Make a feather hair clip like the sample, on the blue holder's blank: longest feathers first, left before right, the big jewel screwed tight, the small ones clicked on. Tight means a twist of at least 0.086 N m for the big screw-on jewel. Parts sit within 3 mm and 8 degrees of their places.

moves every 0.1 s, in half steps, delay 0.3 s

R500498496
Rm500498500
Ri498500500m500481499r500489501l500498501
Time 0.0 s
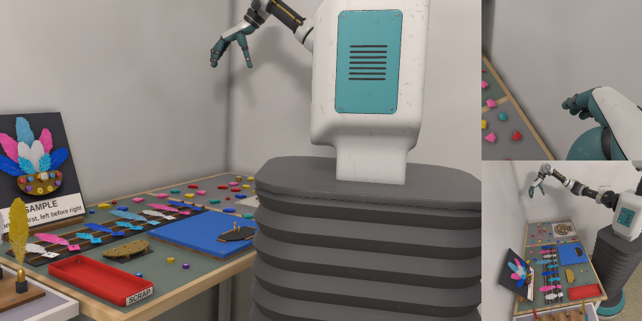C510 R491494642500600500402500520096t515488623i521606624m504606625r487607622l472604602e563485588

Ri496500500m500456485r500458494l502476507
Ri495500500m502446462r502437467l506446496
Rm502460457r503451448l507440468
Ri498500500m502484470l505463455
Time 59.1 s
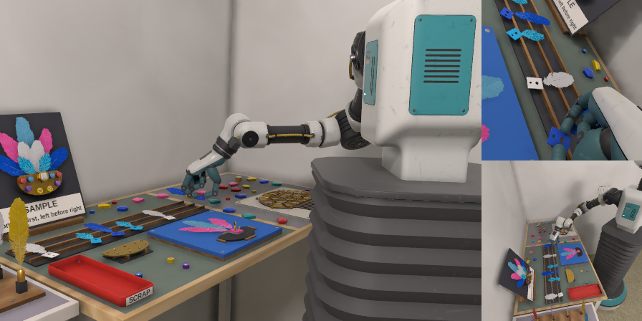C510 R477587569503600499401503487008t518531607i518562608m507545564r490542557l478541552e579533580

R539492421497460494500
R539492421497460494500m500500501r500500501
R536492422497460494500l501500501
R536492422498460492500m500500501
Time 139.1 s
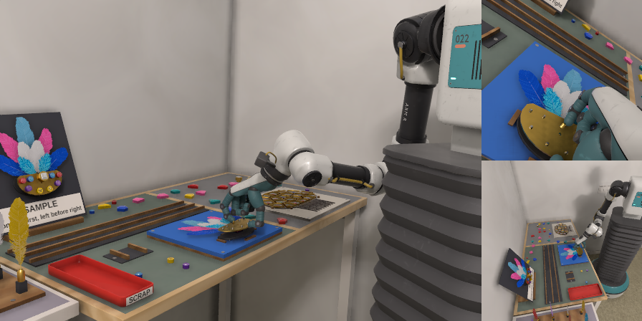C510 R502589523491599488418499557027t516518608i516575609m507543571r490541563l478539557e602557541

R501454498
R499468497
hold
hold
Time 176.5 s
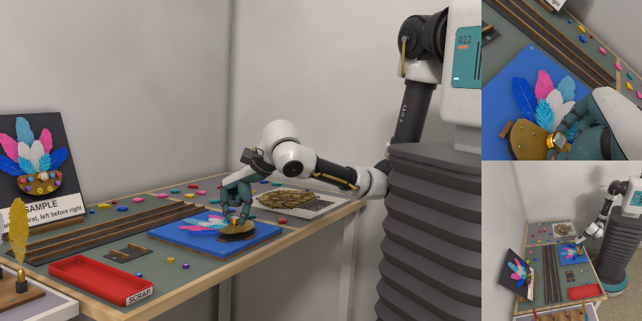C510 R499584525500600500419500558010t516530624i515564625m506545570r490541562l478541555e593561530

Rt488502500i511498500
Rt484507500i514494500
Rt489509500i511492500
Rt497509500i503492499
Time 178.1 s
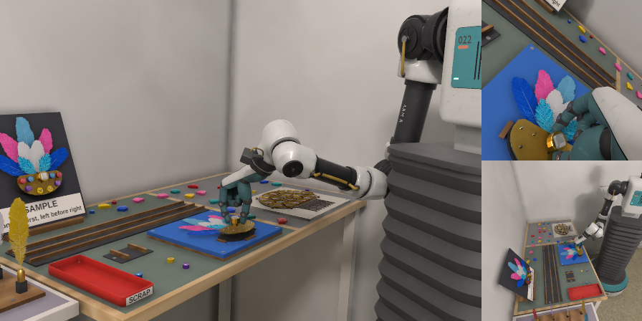C510 R499584525500600500419500558008t509531625i520563626m506545570r490541562l478541555e593561530

Rt502497499i499504500
Rt500496500i499505500
Rt497497500i502503500
R501498498t490500500i509500500
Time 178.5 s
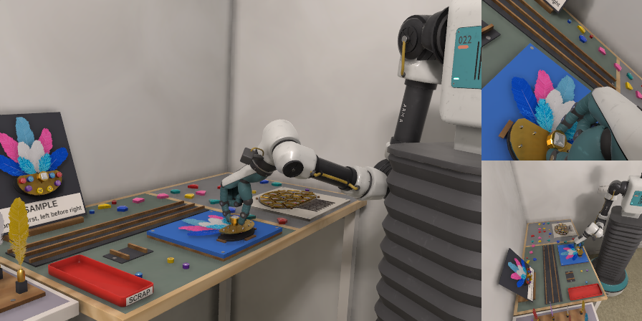C510 R499584525500600500419500558011t515529624i515566626m506545570r490541562l478541555e593561530

Rt485505500i513495500
Rt486508500i513492500
Rt493509500i506492499
Rt502510499i499491498
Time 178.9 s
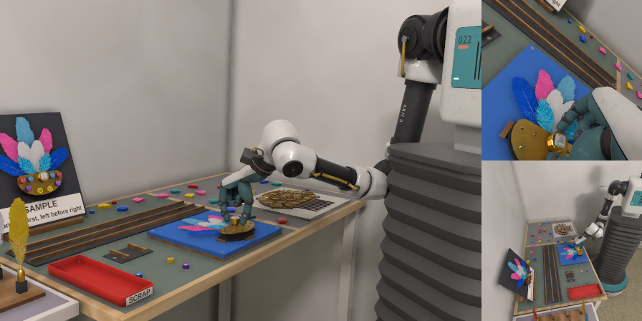C510 R499585525500600500419500558015t509527624i521568626m506545570r490541562l478541555e593561530

Rt509512499i494488497
Rt510511499i494488497
Rt511507500i495491498
Rt511507499i495492497
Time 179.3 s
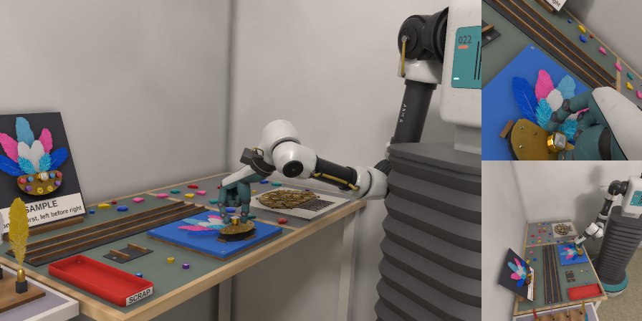C510 R499585525500600500419500558000t500537624i529559625m506545570r490541562l478541555e593561530

Rt512507498i494492496
Rt512508497i494492496
Rt512509497i494491496
Rt512511496i494490496
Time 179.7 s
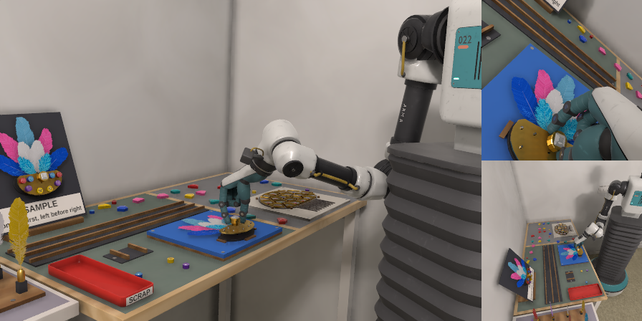C510 R499584525500600500419500558003t503535625i527560626m506545570r490541562l478541555e593561530

Rt511512496i495489496
Rt510513496
Ri499488497
Rt502498499i498502500
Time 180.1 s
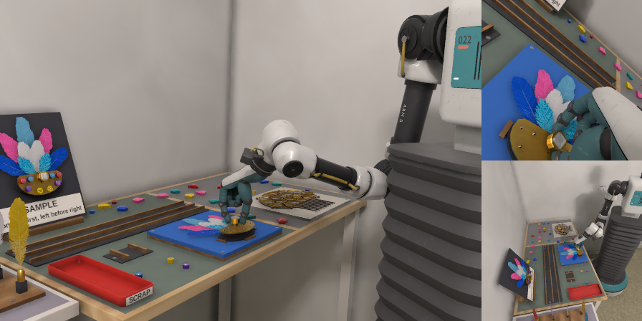C510 R499585525500600500419500558008t510531625i519564626m506545570r490541562l478541555e594561530

Rt501496499i499505500
Rt499496500
Rt493498500i506502500
Rt487503500i512497500
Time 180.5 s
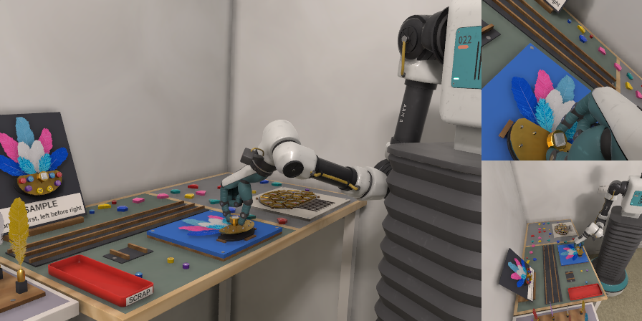C510 R499585525500600500419500558011t515529624i515566626m506545570r490541562l478541555e594561530

Rt484507500i514493500
Rt490509500i510492500
Rt499509500i502491499
Rt507511499i495489497
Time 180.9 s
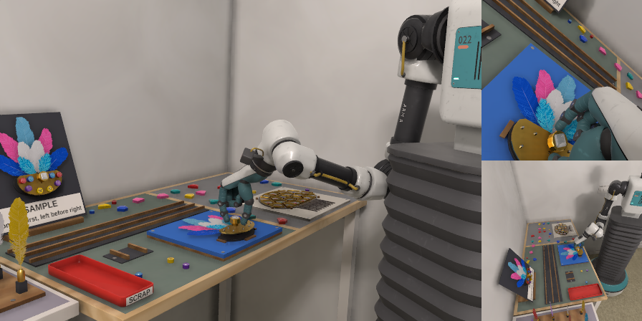C510 R499585525500600500419500558013t506528624i524567626m506545570r490541562l478541555e593561530

Rt510512498i493488496
Rt511507499i495492497
Ri495492497
Rt511507499i495492497
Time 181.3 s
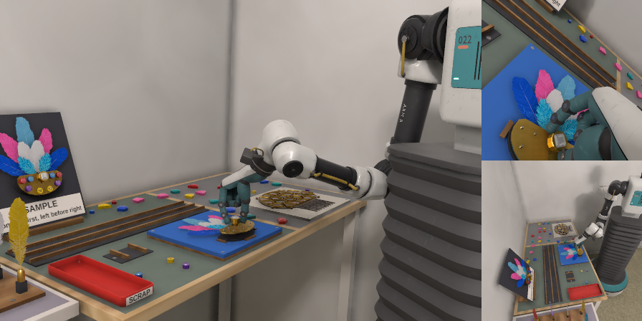C510 R499585525500600500419500558000t501537624i529559625m506545570r490541562l478541555e593561530

Rt511508498i494492497
Rt512509497i494491496
Rt512510496i494490496
Rt512512496i495489496
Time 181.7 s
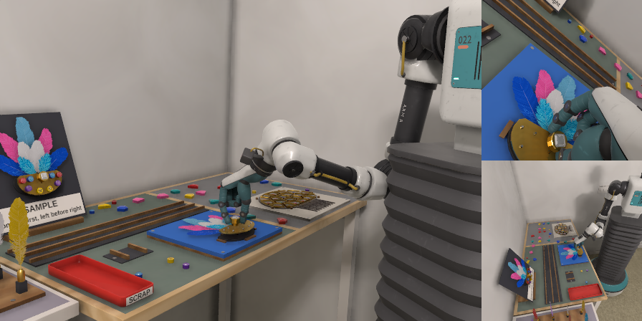C510 R499585525500600500419500558004t504534625i526561626m506545570r490541562l478541555e594561530

Ri496488496
Rt508514496
Rt503500499i498501500
Rt502496499i499504500
